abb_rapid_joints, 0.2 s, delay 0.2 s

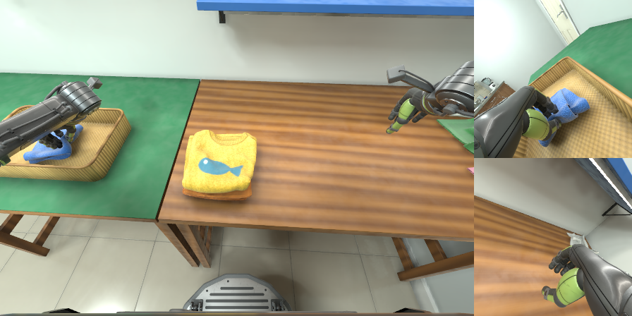R joints 121 75 -122 112 -125 68 -102, 505 -416 126, 13 0 -99, 84 -54 11, 35, tips 15 22 124, 21 72 126, 4 72 126, -12 72 122, -28 75 109. L joints 72 55 -78 80 30 -104 107, 528 523 43, 2 28 -96, -4 -96 -28, 3, tips 17 -39 124, 23 -57 126, 3 -57 127, -13 -49 122, -28 -50 109. Torso joints 308. Base. Head 0 52. Camera 97 0 490, 62 0 -78, 0 -100 0
T_ROB_R: MoveAbsJ [120.9,75.0,-121.6,111.7,-124.5,68.0,-101.9], vmax, fine, tool0;
T_ROB_R: g_MoveTo 35.1;
T_ROB_R: Set_thumb [14.8,21.6,124.3];
T_ROB_R: Set_index [20.7,71.8,125.6];
T_ROB_R: Set_middle [3.9,71.6,125.6];
T_ROB_R: Set_ring [-12.4,72.0,121.9];
T_ROB_R: Set_little [-27.9,74.7,109.1];
T_ROB_L: MoveAbsJ [71.9,55.3,-77.9,79.8,30.0,-103.5,107.3], vmax, fine, tool0;
T_ROB_L: g_MoveTo 3.5;
T_ROB_L: Set_thumb [16.9,-38.6,123.8];
T_ROB_L: Set_index [22.8,-57.4,126.5];
T_ROB_L: Set_middle [3.3,-56.7,126.5];
T_ROB_L: Set_ring [-12.8,-48.6,122.1];
T_ROB_L: Set_little [-27.6,-49.9,109.3];
Set_torso [307.7];
Set_base [0.0,0.0,0.0];
Set_head [-0.1,51.5];

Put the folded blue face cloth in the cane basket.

T_ROB_R: Set_thumb [14.7,21.3,124.9];
T_ROB_R: Set_index [20.6,72.0,125.6];
T_ROB_R: Set_middle [3.9,71.8,125.6];
T_ROB_R: Set_little [-27.8,74.9,109.1];
T_ROB_L: MoveAbsJ [71.5,56.2,-76.1,79.5,33.0,-101.8,105.9], vmax, fine, tool0;
T_ROB_L: g_MoveTo 0.0;
T_ROB_L: Set_thumb [20.9,-78.5,101.8];
T_ROB_L: Set_index [19.1,-31.4,114.0];
T_ROB_L: Set_middle [4.7,-43.1,119.4];
T_ROB_L: Set_ring [-12.5,-49.0,122.0];
T_ROB_L: Set_little [-27.5,-49.8,109.3];
Set_head [0.1,51.5];
